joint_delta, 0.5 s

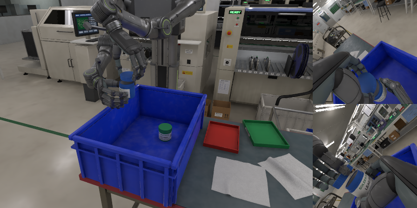R joints 56 -5 25 101 -43 -14, 824 161 1075, -13 99 -6, 99 13 -4, 54, tips 18 20 148, 24 92 149, 4 92 149, -15 85 145, -33 87 130. L joints 72 1 45 -25 -114 83, 829 169 1151, -4 -4 -100, -21 -98 5, 56, tips 18 -21 148, 25 -94 149, 5 -96 149, -15 -88 144, -33 -90 130. Torso joints 882. Camera 1494 543 1402, -83 -32 -45, -36 93 0

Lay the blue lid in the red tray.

R497500508494500507486t505540489i500475495m501485496r500500500l500500500 L380622676640557329485t502461489i499526495m500515497r500505499l500500500
